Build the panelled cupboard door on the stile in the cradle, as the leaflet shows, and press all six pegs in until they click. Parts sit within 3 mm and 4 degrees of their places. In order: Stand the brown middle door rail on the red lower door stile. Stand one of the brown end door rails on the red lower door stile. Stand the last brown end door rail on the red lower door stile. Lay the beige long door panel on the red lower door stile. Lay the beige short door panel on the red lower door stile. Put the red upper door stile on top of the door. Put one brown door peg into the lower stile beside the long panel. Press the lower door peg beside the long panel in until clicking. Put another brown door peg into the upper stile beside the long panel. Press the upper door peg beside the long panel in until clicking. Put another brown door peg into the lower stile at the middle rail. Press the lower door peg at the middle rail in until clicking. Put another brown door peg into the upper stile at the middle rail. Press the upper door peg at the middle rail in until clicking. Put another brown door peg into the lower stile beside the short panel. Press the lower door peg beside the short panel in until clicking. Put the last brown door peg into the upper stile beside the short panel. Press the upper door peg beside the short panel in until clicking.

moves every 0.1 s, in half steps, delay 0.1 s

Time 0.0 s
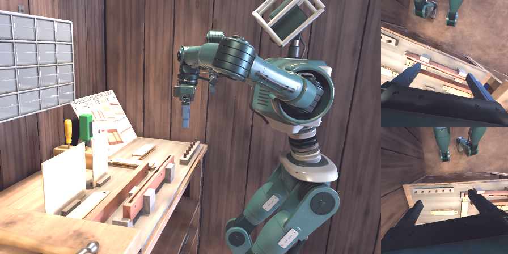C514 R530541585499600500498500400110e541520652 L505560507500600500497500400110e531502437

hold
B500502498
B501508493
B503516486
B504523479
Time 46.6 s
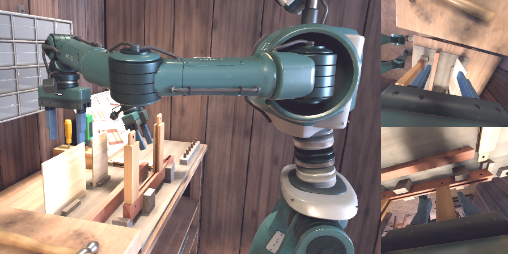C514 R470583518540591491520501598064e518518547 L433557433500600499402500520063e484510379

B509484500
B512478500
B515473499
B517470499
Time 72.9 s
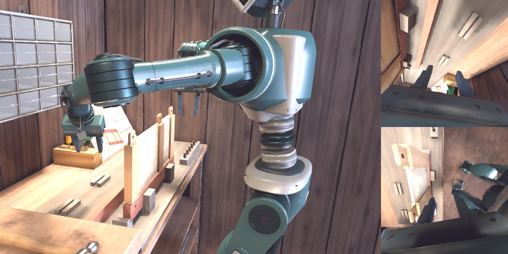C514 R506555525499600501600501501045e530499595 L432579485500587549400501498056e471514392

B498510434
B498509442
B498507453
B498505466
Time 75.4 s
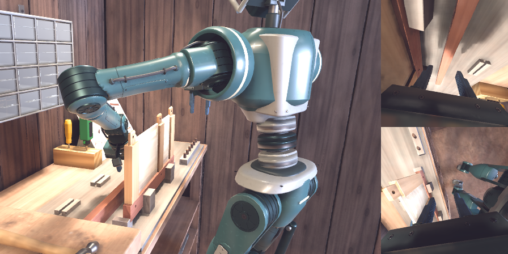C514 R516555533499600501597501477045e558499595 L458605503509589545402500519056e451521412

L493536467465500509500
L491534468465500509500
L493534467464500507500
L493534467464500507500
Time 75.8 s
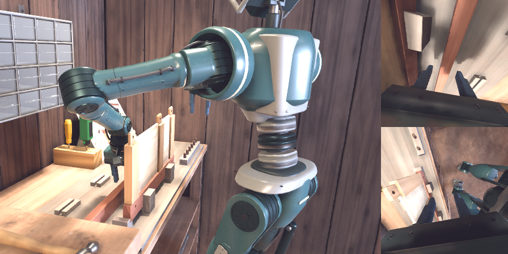C514 R516555533499600501597501477045e558499595 L457612496504598522402500520056e449523418

L493534470468500506500
L494530481480500504500
L498526491491500502500
L500516497
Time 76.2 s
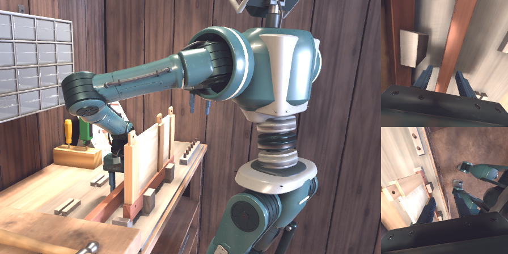C514 R516555533499600501597501477045e558499595 L455619490500600500402500520056e447526426

L500508500
hold
hold
L500500500500500500460
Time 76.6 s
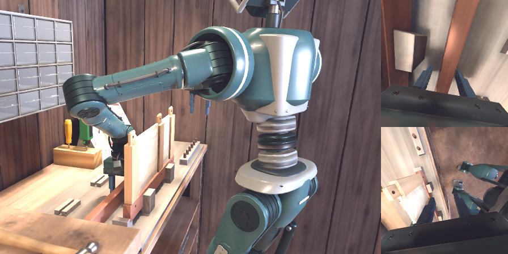C514 R516555533499600501597501477045e558499595 L455622490499600499402500520056e447527427

L500500500500500500460
L500500500500500500460
L500500500500500500460
L500500500500500500463
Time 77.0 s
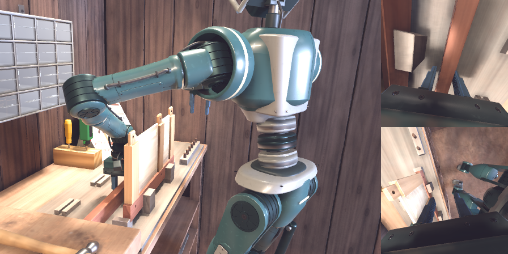C514 R516555533499600501597501477045e558499595 L455622490499600499402500520033e447527427

hold
hold
hold
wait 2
R507498518502504499485 L494464502
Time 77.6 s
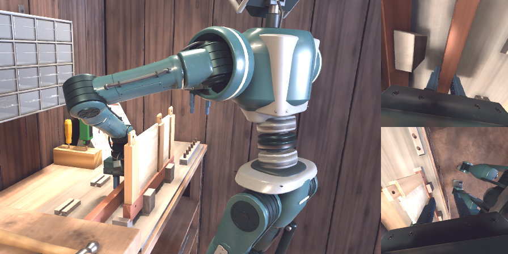C514 R516555533499600501597501477045e558499595 L455622490500600499402500520024e447527427

R513494536506508498500 L487428503
R518492545507510496500 L484410506
R516492544507510496500 L485410505e497458481
R515492542506510498500 L485412505
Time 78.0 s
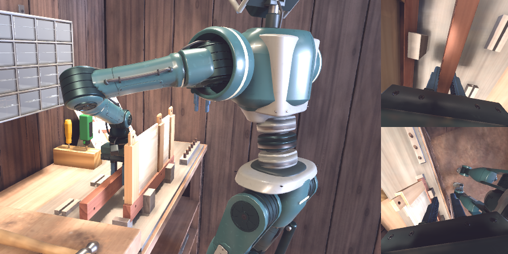C514 R518553541501600504596500472030e563498598 L452607490499600499402500520024e447522423

R516492544506510498500 L485412505
R516494544506510495500 L485412507500504500500
R516494544506510495500 L487410516500506500500
R515492542506510498500 L500416537500512500500
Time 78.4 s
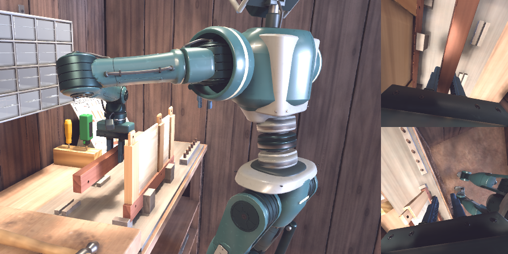C514 R522552550505600508594499465030e569497601 L449588492499600499402499521024e447514420

R516492544506510498500 L512426558500516500500
R516494544507510496500 L522440576500516500500e481480577
R516494544507510496500 L529454586500514500500
R516492544507510496500 L532462591500514500500
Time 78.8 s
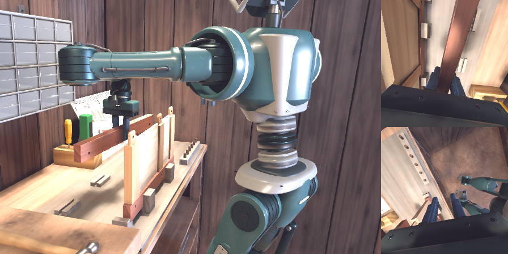C514 R525550559507599513591499458030e576496603 L452574505499600499405500532024e444510429

R516492544505510496500 L535466591500514500500
R515492542505510496500 L535466591500514500500
R515492542507512496500e528490505 L534466592502514499500
R516494544507510496500e527492504 L534466592502514499500
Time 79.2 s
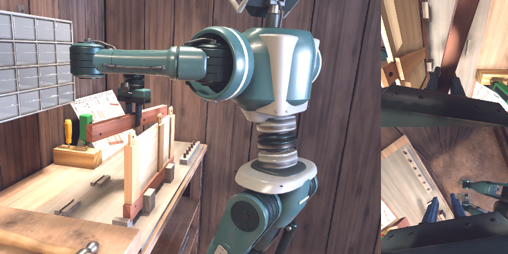C514 R528549569511598516587498451030e583496604 L459567525499600498409500542024e442508450

R518492543507510496500e527494504 L535468591501514502500
R518492543506510498500 L535466591501514502500
R515492542506510498500 L535466591502514499500
R515494542507510496500e523484499 L534466589502514499500e537480587
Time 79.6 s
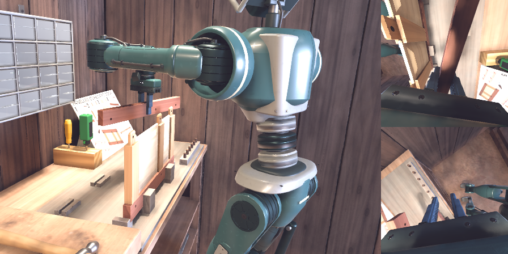C514 R532547578514597519583499444030e589494605 L466560544499600498414500551024e446505471

R515492542507510496500e520476496 L532466591501514502500e544478586
R517492541506510498500e523482499 L535466591501514502500e557480585
R518492543505510496500 L535466591501514502500e563484586
R518492543506510495500 L534466592503514500500e570486582
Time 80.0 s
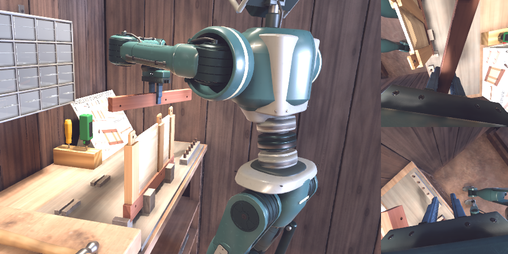C514 R535545587518596522578500438030e594491605 L473553564499600498420500560024e456501490

R515492542507510496500 L533468588502514499500e580484579
R514494535506508498500 L528472576500512500500e583486566
R512496527504506499500e512490498 L521478558501508502500e574488553
R506496513 L512488532
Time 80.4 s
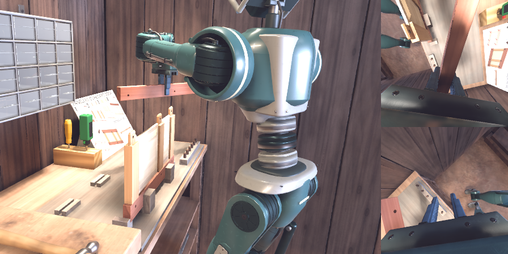C514 R538544596522594525574500433030e598491605 L480547582499600498426501567024e473498507

hold
hold
R500500500
L500498500 B500500501
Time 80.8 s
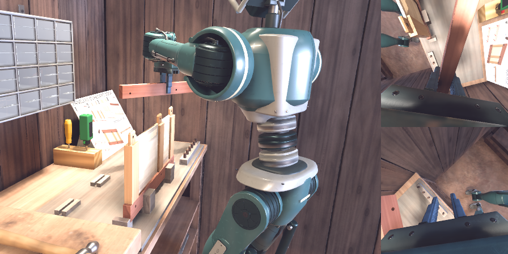C514 R539543597522594525573501432030e598489605 L481546584499600499427500568024e478498510

B497500507
B491501520
B485501534
B479501547
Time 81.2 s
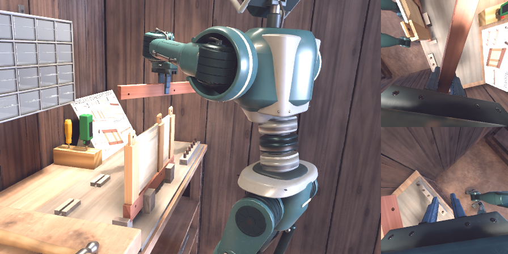C514 R536544594521594526576501435030e596490604 L478546579499600498424500565024e479498507

B475501558
B471501567
B469501572
B468501574
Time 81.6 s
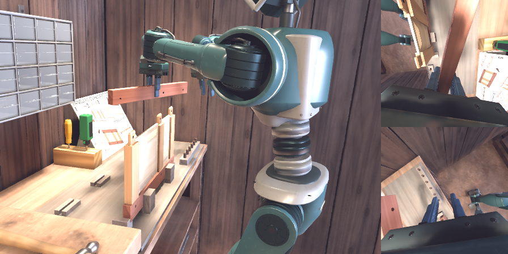C514 R524544579517594530586501450030e583490600 L470546554499600498413500550024e483498485

B468501573
B470501570
B473501564
B476501555
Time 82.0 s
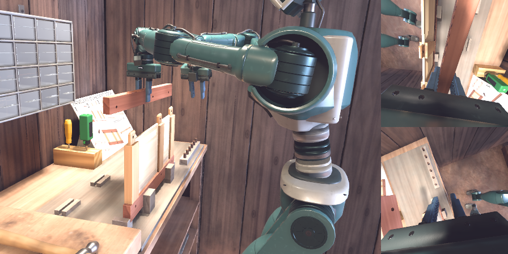C514 R513543558510594533595501470030e566490591 L466546522499600498405500530024e493498456

B481501544
B487500531
B493500516
hold
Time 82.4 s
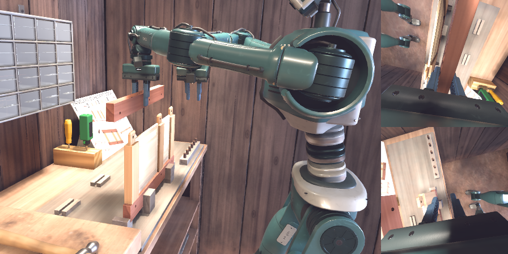C514 R510543545506594534598501481030e556490584 L467546504500600498402500519024e503498441

hold
hold
hold
hold
R510516502500502500500 L504512502500502500500
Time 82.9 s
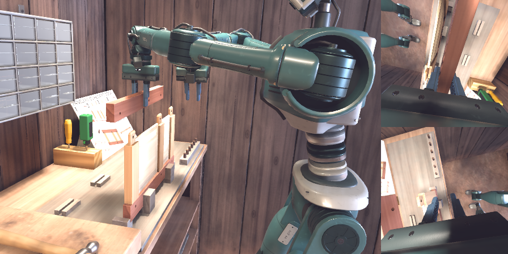C514 R509544545506594533598501481030e556490584 L467546504500600498402500519024e504498440

R514530504500504500500 L507524502502504499500
R511524504 L506520500
R504510502
L500498500501500502500
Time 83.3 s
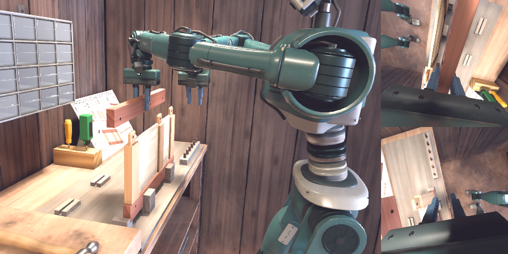C514 R511548546506594533598501480030e557492585 L468550504500600499402501521024e503500439

hold
hold
hold
L520498493
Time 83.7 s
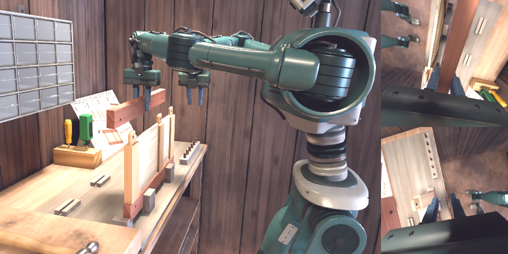C514 R511548546506594533598501480030e557492585 L468550504500600499402500521024e503500438

L542498488
L551498486
L548498488
L532504494
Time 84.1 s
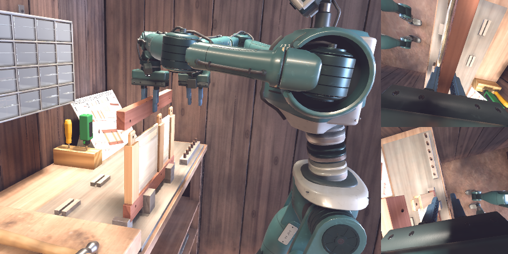C514 R511548546506594533598501480030e557492585 L476550502499600499402499520024e501500432

L513512500
L503520500
L500522500
L500514500
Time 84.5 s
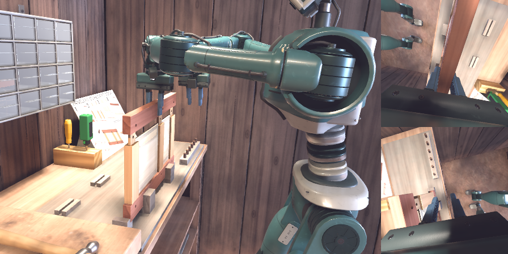C514 R511548546506594533598501480030e557492585 L479554502500600499402500521024e500502430

L500506500
hold
hold
hold
L500510500e500498497
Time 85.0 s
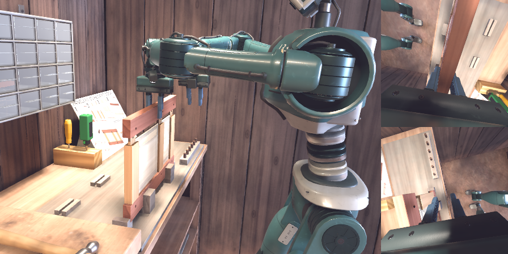C514 R511548546506594533598501480030e557492585 L479555502500600499402500521024e500503430

L500524500
L500530500
L500528500
L500516500
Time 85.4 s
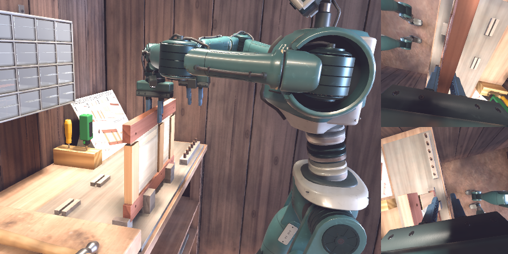C514 R511548546506594533598501480030e557492585 L479560502500600499402500521024e500504430

hold
hold
R500500500
R498504504498500501500
R495528528491500502500
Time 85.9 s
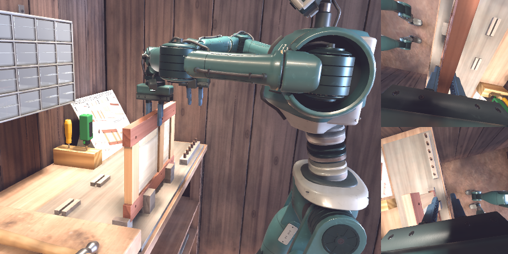C514 R511548546506594533598501480030e557492585 L479561502500600499402500521024e500505430

R489554554483500504500
R486566567475502505500
R486568564477500507500
R487570561480500507500
